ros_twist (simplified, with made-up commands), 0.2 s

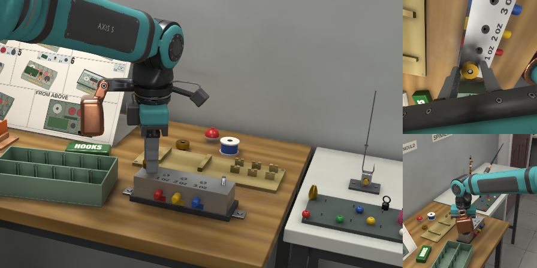R 606 106 70, 1 0 -100, -67 -74 0, 38. Camera -188 -631 581, 73 57 -39, 64 -77 6

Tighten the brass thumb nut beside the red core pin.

twist: {linear: {x: 0.000, y: 0.000, z: 0.000}, angular: {x: 0.00, y: 0.00, z: 0.29}}
gripper: {position: 0.024}
